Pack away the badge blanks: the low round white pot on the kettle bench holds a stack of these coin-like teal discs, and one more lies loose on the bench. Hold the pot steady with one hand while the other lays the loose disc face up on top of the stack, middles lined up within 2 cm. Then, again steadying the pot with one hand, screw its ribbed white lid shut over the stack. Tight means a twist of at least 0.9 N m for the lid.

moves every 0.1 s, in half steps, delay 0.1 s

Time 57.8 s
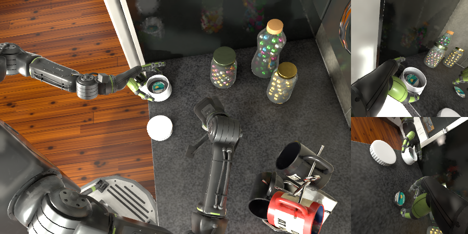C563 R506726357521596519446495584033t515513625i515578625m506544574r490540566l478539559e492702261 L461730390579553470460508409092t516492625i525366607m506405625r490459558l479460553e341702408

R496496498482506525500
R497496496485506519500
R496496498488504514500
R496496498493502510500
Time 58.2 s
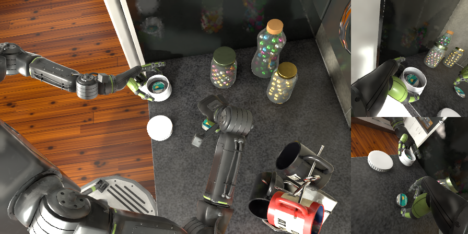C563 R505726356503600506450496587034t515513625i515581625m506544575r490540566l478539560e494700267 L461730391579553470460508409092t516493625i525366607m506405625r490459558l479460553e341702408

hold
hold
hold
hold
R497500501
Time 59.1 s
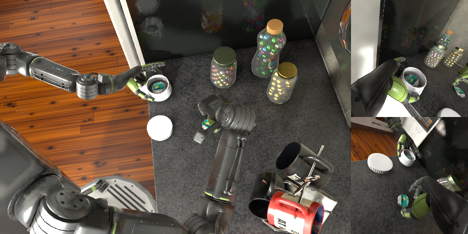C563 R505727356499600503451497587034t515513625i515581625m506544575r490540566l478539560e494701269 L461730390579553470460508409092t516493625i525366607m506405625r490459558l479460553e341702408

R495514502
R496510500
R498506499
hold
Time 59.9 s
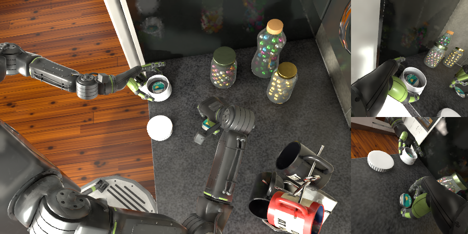C563 R504730357498600502451497587034t515513625i515581625m506544575r490540566l478539560e493702269 L461730390579553470460508409092t516492625i525366607m506405625r490459558l479460553e341702408

R496502498
R497506496
R499508497499500497500
R498498499500500500500
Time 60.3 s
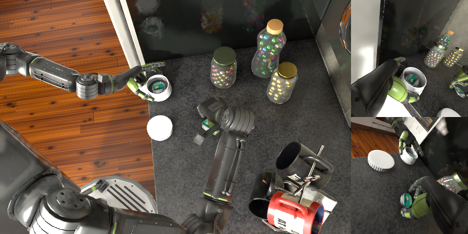C563 R504731357499600502451498587033t515514625i515581625m506544575r490540566l478539560e493702269 L461730390579553470460508409092t516493625i525366607m506405625r490459558l479460553e341702408

R497496501500500500500t500499500
hold
R498498499
R496498498
hold
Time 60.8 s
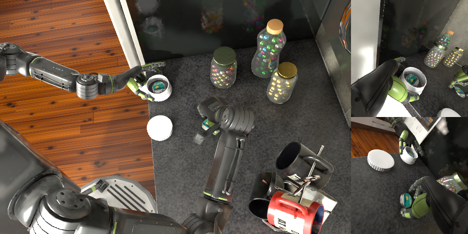C563 R504731357499600502451498587034t515513625i515581625m506544575r490540566l478539560e493702269 L461730390579553470460508409092t516492625i525366607m506405625r490459558l479460553e341702408

hold
R498498499
R498500499
hold
R498502499
hold
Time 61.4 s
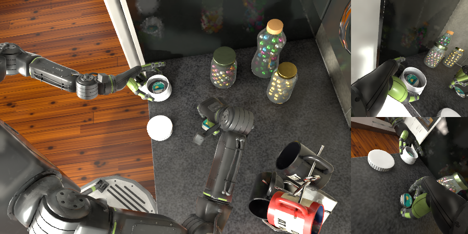C563 R504731357499600502451498587034t515513625i515581625m506544575r490540566l478539560e493702269 L461730390579553470460508409092t516492625i525366607m506405625r490459558l479460553e341702408

Rt499499500
hold
Rt499499499
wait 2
Rt499504500i500495500
Rt500505501
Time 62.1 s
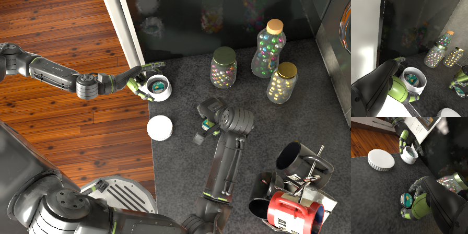C563 R504731357499600502451498587034t515513624i515580625m506544575r490540566l478539560e493702269 L461730390579553470460508409092t516492625i525366607m506405625r490459558l479460553e341702408

Ri500495500
Ri500495500
Rt500505500i500495500
Ri500495500
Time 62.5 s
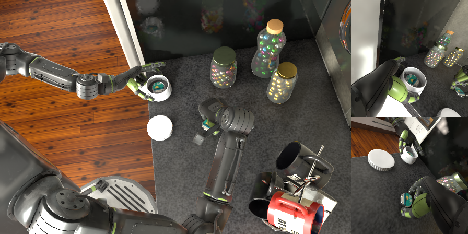C563 R504731356499600502452498587029t515515625i515574626m506544575r490540566l478539560e493702269 L461730390579553470460508409092t516493625i525366607m506405625r490459558l479460553e341702408

Rt499500500i500495500
Rt500502500i500498500
R497500501t500507499i500495499m500500499r500500499l501500499
Rt500512498i501492498m500500497r500500497l501500497
Rt500514498i501490497
Rm500500497r500500497l501500497
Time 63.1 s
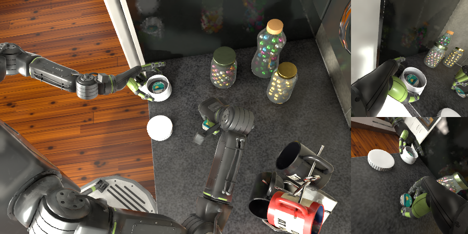C563 R504731357499600502451498587025t515517624i515570625m506544573r490540565l479539558e493702269 L461730390579553470460508409092t516493625i525366607m506405625r490459558l479460553e341702408

R496500500t500513498i501488497m500500497r500500497l501500498
Rt501513498m500500497r500500497l501500498
Ri501489498m500500497r500500497l500500498
hold
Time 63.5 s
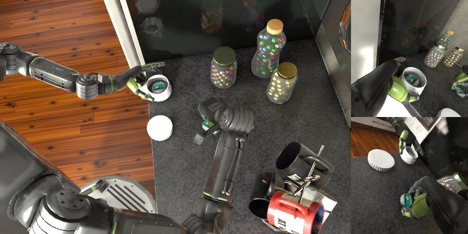C563 R504731357499600502451498587025t515517624i515570625m507544569r490540561l479540555e493702269 L461730390579553470460508409092t516492625i525366607m506405625r490459558l479460553e341702408

Rm500500497r500501497l500500498
hold
Rm500500497r500501498l500501498
R498496499500500500500
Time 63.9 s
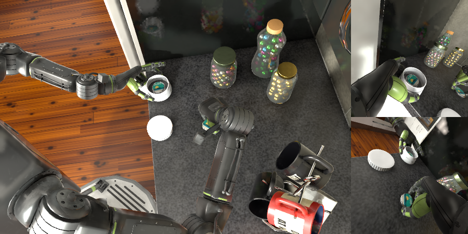C563 R504731357499600502451498587025t515517624i515570625m507544565r490541558l479540553e493702269 L461730390579553470460508409092t516493625i525366607m506405625r490459558l479460553e341702408

R498490499m500501498r499501498
R498484499
R496486500i502488497m500501498r500501499l500501499
hold
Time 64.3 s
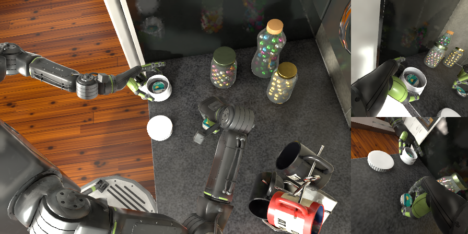C563 R504729357499600502451498587025t515517624i515570625m507545563r490542556l478541552e493701269 L461730390579553470460508409092t516492625i525366607m506405625r490459558l479460553e341702408

R498496499
Rr499501499
hold
hold
R491490504
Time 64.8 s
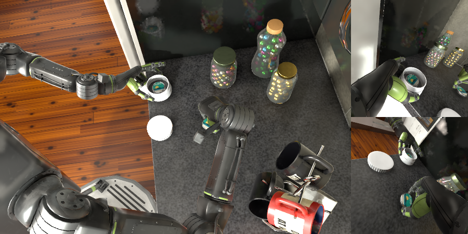C563 R504729357499600502451498587026t515517624i515570625m507545562r490543556l478542551e493701269 L461730390579553470460508409092t516492625i525366607m506405625r490459558l479460553e341702408

R483482511
R470474522
R459466535
R445458547
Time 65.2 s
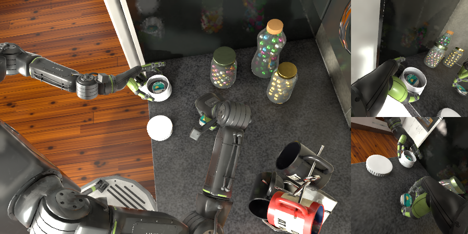C563 R501726359499600502451498587026t515517624i515570625m507545562r489543556l478542551e493701271 L461730390579553470460508409092t516493625i525366607m506405625r490459558l479460553e341702408

R433456557
R426460562503502499500
R422468565
R419478565
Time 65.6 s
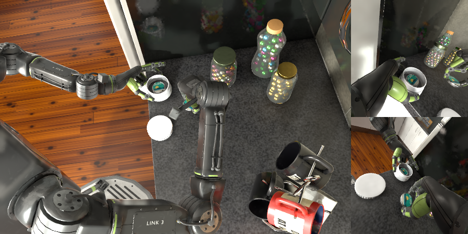C563 R488718371499600502452498588026t515517624i515570625m507545562r489543556l478542551e493701283 L461730390579553470460508409092t516492625i525366607m506405625r490459558l479460553e341702408

R419486565
R426496562
R435504553
R450510539
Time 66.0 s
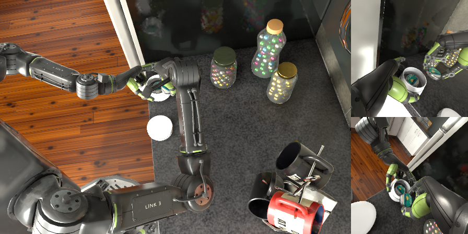C563 R471715385499600502452498588026t515517624i515570625m507545562r489543556l478542551e489702298 L461730391579553470460508409092t516493625i525366607m506405625r490459558l479460553e341702408

R466510525
R482510513
R491508504
hold
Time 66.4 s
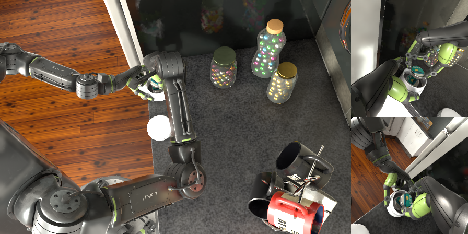C563 R463718392499600502452498588026t515517624i515570625m507545562r489543556l478542551e485703304 L461730391579553470460508409092t516492625i525366607m506405625r490459558l479460553e341702408

R499500497
hold
hold
hold
hold
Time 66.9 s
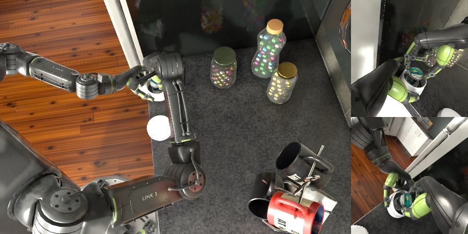C563 R463719392499600503452497588026t515517624i515570625m507545562r489543556l478542551e485703304 L461730391579553470460508409092t516492625i525366607m506405625r490459558l479460553e341702408

hold
R502498496
hold
R499498497
hold
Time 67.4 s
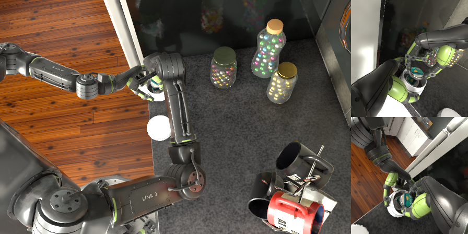C563 R464719392499600503452497588026t515517624i515570625m507545562r489543556l478542551e485703303 L461730391579553470460508409092t516492625i525366607m506405625r490459558l479460553e341702408

hold
R498500499
R499504497
R499508497
R499510497
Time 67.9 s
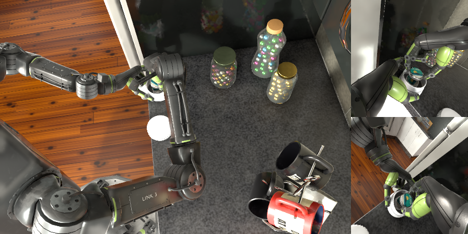C563 R463720392499600503452497588026t515517624i515570625m507545562r489543556l478542551e485704303 L461730391579553470460508409092t516493625i525366607m506405625r490459558l479460553e341702408

R498510499
R498508499499498502500
R497508496
R497508496500500500500
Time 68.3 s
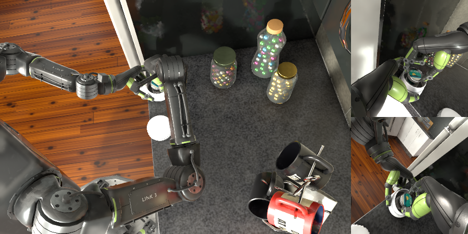C563 R463722392498600502451497587025t515517624i515570625m507545562r489543556l478542551e484705302 L461730391579553470460508409092t516492625i525366607m506405625r490459558l479460553e341702408

R499498497
hold
hold
hold
hold
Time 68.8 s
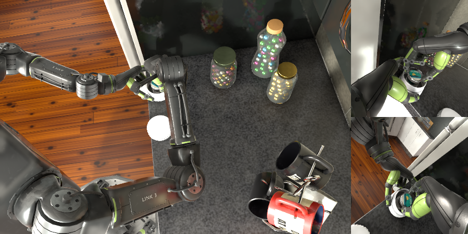C563 R463722392499600502452497587025t515517624i515570625m507545562r489543556l478542551e484705302 L461730391579553470460507409092t516493625i525366607m506405625r490459558l479460553e341702408

hold
Rt501509499i501491499
Rt500503500i500497500
Rt500499500i500501500
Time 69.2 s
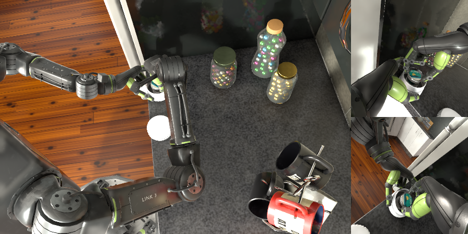C563 R463722392499600502451497587026t515517624i515570625m507545562r489543556l478542551e484705302 L461730391579553470460507409092t516492625i525366607m506405625r490459558l479460553e341702408

Rt500497500i500503500
Rt500495500i500505500
Rt500493500i500510500m500499505r500500503l500499501
Rt500493500i500511500m500498507r500499504l501498505
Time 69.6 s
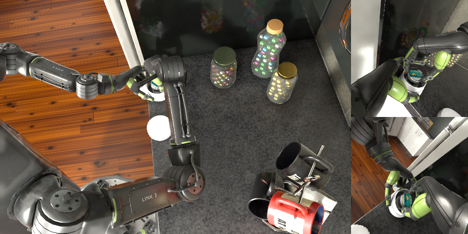C563 R463722392499600502452497587027t515516624i516572625m507545563r489542556l478541551e484705303 L461730391579553470460507409092t516492625i525366607m506405625r490459558l479460553e341702408

Rt500492500i499513500m500499508r501498507l500499504
Rt500491500i499513500m500500506r500499504l500499503
Rt500490500i499514500m500500505r500501503l500500502
Rt500489500i499515500r500500502
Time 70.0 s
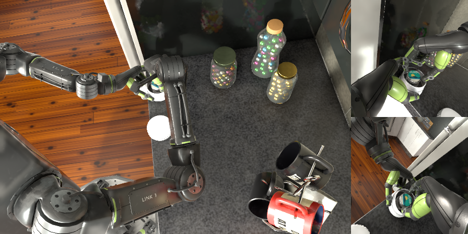C563 R463722392499600502451497587028t515516624i516575624m507544572r490541562l478540556e484704303 L461730391579553470460507409091t516492625i525366607m506405625r490459558l479460553e341702408

Rt501488500r500500502l501500502
Rt501487501i499516501r500500502
Ri498516501r500500502l500500502
Rt500486500i498517500l500500502
Rt500485500i498518500r500499501
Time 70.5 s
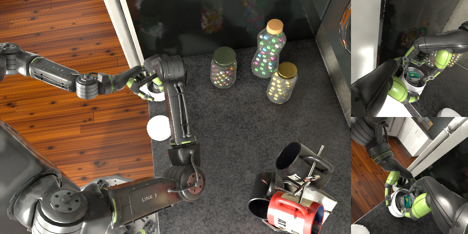C563 R463721392498600503451497587029t515516624i516576625m507543574r490541566l478540559e484704303 L461730391579553470460507409091t516492625i525366607m506405625r490459558l479460553e341702408

Rt500484499i498519499
Ri498520499
Rt500483499i498521499
Rt500483500i498522499
Ri500499500
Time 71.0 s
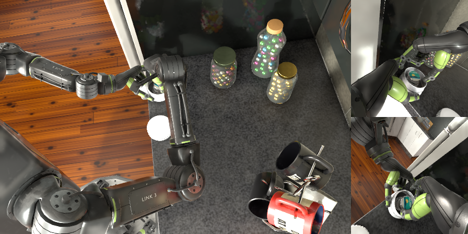C563 R463721392499600502451497587043t515510624i514591625m507543574r490540566l478540560e484704303 L461729391579553470460508409092t516493625i525366607m508406625r490459558l479460553e341702408

Ri500496500
Ri501494500
R500504496t500491499i501495500
Ri501495500
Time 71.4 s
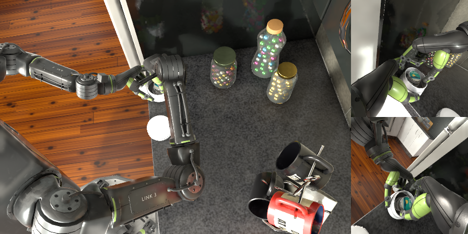C563 R463721392499600502451497587041t515508625i515585625m507543574r490540566l478540560e484704303 L461729390580552470460508409092t517493625i525366607m508407625r490459558l479460553e341703408

Rt501493499i501496500
Rt500494499i500497500
Ri500498500
Rt500495500
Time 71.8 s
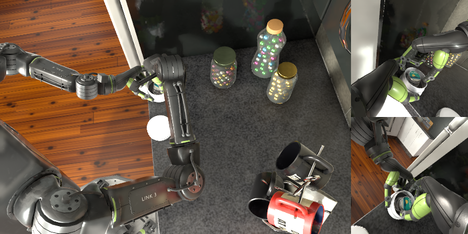C563 R463722392499600502451497587039t515508624i515581625m507543574r490540566l478540560e484704303 L461729390579553470460508409092t517494625i525366607m507407625r490459558l479460553e341703408

Rt500496500
hold
Rt500497500
R502500496t500485499i500511500
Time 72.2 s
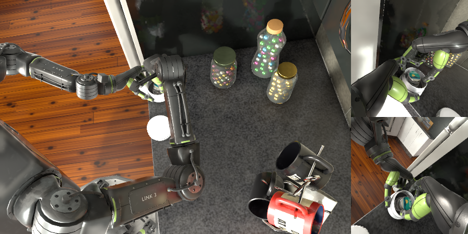C563 R463722392499600502451497587038t515509624i515580625m507543574r490540566l478540560e484704303 L461729390579553470460508409092t516493625i525366607m507407625r490459558l479460553e341703408

R502492496t501472496i500522499
R502482492t501469494i500522498
R502470480500496500500t502471492i501518497
R501460464500494500500t500494499i501512497
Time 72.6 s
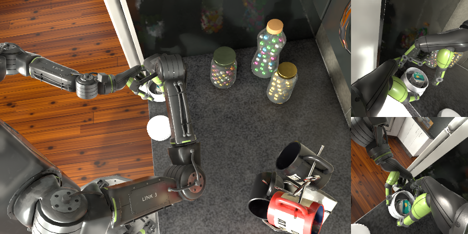C563 R463720391499600502451498587073t516483621i515600625m507543574r490540566l478540560e485704303 L461730391579553470460508409091t516493625i525366607m507408625r490459558l479460553e341702408

R504464443500490500500t499506503i501509497
R504480420498486499500t499509504i500502499
R506500401496482498500i499497501
R505518394496482498500t500503501i499498501
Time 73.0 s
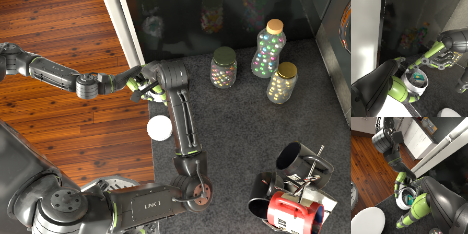C563 R464714375500600501442499582073t515486622i516605624m507543574r490540566l478540560e490703291 L461730391579553470460508409091t516492625i525366607m506407625r490459558l479460553e341703408

R504526400498482499500
R502526417498486499500
R501522444497490501500
R500514466497494501500
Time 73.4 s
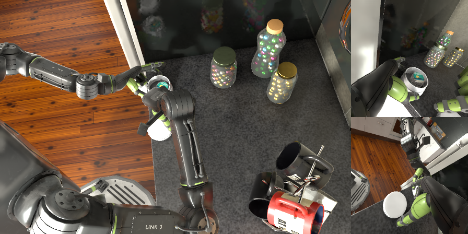C563 R465719358500600501435500576072t515487623i515605624m507543574r490540566l478540560e491704277 L461730390579553470460508409090t516492625i525366607m506407625r490459558l479460553e341702408

R500506484498496499500
hold
hold
hold
hold
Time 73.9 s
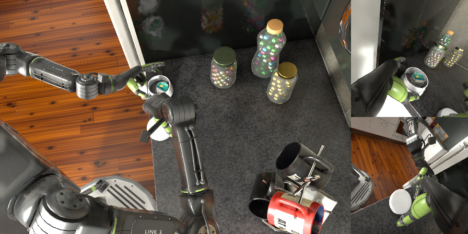C563 R466721355500600500433501574072t515488623i515605624m507543574r490540566l478540560e491704272 L461730390579553470460508409091t516492625i525366607m506407625r490459558l479460553e341702408

hold
R497498501
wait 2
Lt498495500i501496497m500505500
Lt496508499m501491499
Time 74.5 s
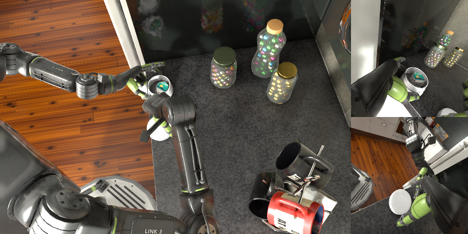C563 R465721355500600500433501574072t515488623i515605624m507543574r490540566l478540560e491704273 L461730390579553470460508409091t516492625i525366607m506407625r490459558l479460553e341702408

hold
Lt498508499i500497497m501491499
Lt500503500i500497497m499493500
Lt501498500i500497497m498496500
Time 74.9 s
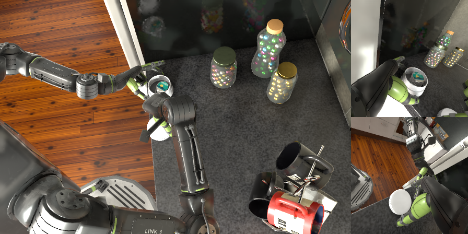C563 R465721355500600500433501574072t515488623i515605624m507543574r490540566l478540560e491704273 L461730391579553470460508409096t513500624i526361602m507396625r490459558l479460553e341702408

Lt501494500i500497497m497497501
Lt501494500i500497497
Lt501495500i500497497
Lt500497500i500497497
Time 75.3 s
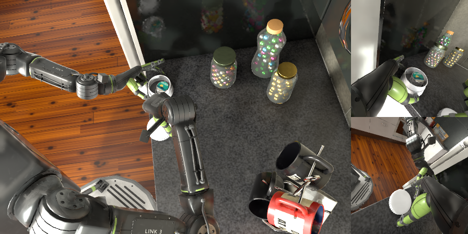C563 R465721355500600500433501574072t515488623i515605624m507543574r490540566l478540560e491704273 L461730391579553470460508409096t514494624i526357598m504393626r490459558l479460553e341703408

Li501497497
Lt500500501i501498497
Li500498498
Lt500501501i500497497
R496502498 Lt500501500
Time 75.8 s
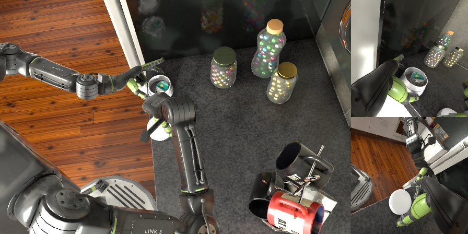C563 R465721355500600500433501574072t515488623i515605624m507543574r490540566l478540560e491704273 L461730390579553470460508409096t514493625i527355596m504393626r490459558l479460553e341703408

R496510500 L501498498i500499499
R496520500 L504496497i500499499
R496528500 L505496496
R496530500 L506496497t500499500
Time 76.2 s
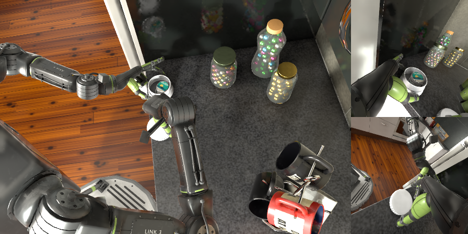C563 R465724355500600500433501574072t515488623i515605624m507543574r490540566l478540560e490706271 L461729390579553470460508409096t514494625i527354593m504393626r490459558l479460553e342703408

R494528499502500501500 L507496495
R496522500 L506496497
R498514499 L504498497
R498508499 L501498498
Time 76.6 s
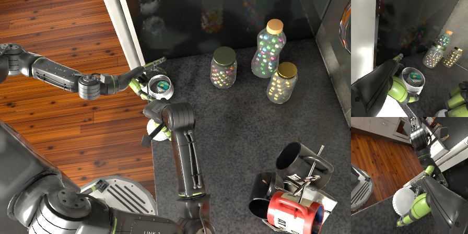C563 R464729356500600500433500574072t515488623i515605624m507543574r490540566l478540560e489707270 L463729390579553470460508409096t514494625i527354593m504393626r490459558l479460553e344703408

R498502499
hold
hold
Lt502484500m500510501
Lt500489501m499510501
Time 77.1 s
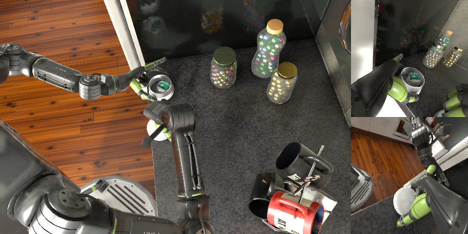C563 R464731356500600500433500574072t515488623i515605624m507543574r490540566l478540560e489708270 L463729389579553470460508409096t514494625i527354593m504393626r490459558l479460553e344703408

Lt500490501m498510501
Lt500492501m496508501
Lm496509501
Lt501489501m496509501
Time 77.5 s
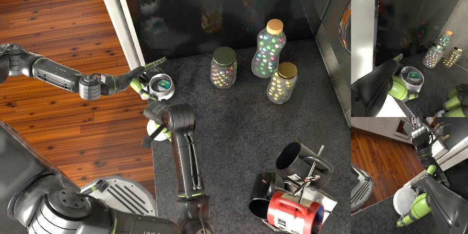C563 R464731356500600500433500574072t515488623i515605624m507543574r490540566l478540560e489708270 L463729389579553470460508409096t515487626i527354593m502398626r490459558l479460553e344703408

Lt502485500m497510501
Lt503480499
Lt502479498
hold
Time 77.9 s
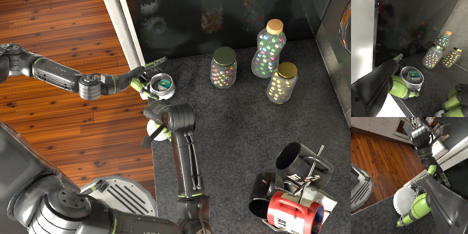C563 R464731355500600500433500574072t515488623i515605624m507543574r490540566l478540560e489708270 L463729389580553470460508409093t519483628i527354593m498396626r490459558l479460553e344703408

hold
Rt500510502i500496502
hold
Rt500509501i500496501
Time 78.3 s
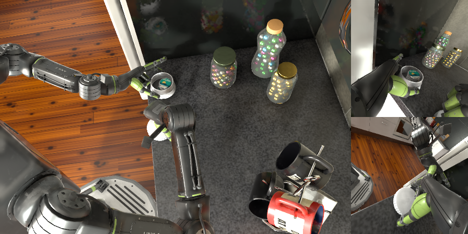C563 R464731355500600500433500574066t515492624i515603624m507543574r490540566l478540560e489708270 L463729389580553470460508409092t521480628i527354593m498395626r490459558l479460553e344703408

Rt500505500i500496500
Rt500504500i500498500
Rt500505500
Rt500507501i500501500
